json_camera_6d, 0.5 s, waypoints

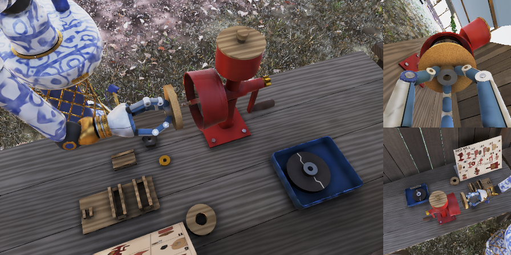R -73 -48 701, 95 -27 17, 27 42 -86, 32, tips 0 -24 146, 21 12 146, -21 11 146. Base. Camera 734, -1 -54 -84
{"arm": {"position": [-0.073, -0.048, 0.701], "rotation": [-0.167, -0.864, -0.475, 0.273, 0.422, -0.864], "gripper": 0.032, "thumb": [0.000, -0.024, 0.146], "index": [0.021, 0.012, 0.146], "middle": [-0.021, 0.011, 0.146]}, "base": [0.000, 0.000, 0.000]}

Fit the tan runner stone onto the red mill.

{"arm": {"position": [-0.054, -0.056, 0.704], "rotation": [-0.172, -0.862, -0.477, 0.270, 0.424, -0.864], "gripper": 0.017, "thumb": [0.000, 0.005, 0.130], "index": [-0.012, -0.008, 0.123], "middle": [0.014, -0.008, 0.121]}, "base": [0.000, 0.000, 0.000]}
